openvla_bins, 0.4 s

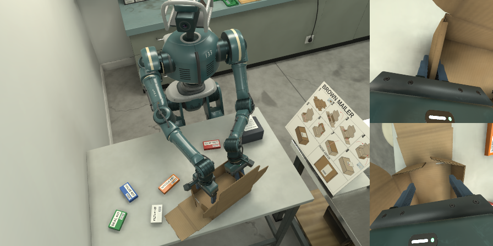R 93 314 1293, 7 66 75, -65 -54 53, 86. L 269 274 1400, 28 84 47, -81 47 -35, 16. Base. Camera 1284, -8 -65 -76

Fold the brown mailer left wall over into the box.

128 128 128 128 128 128 199 129 129 130 128 128 128 37 128 128 128
